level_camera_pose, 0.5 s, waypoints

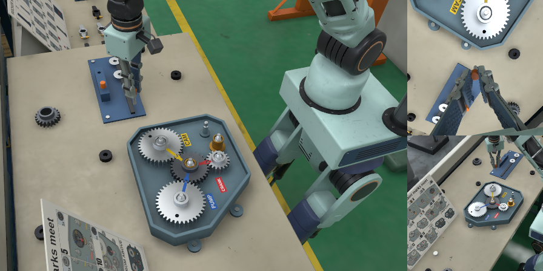R -126 670 725, 0 100 1, -41 1 -91, 13. Base. Camera 828, 5 75 65, 100 -7 0
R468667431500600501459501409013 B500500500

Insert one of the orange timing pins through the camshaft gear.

R479675415501600500459500409000
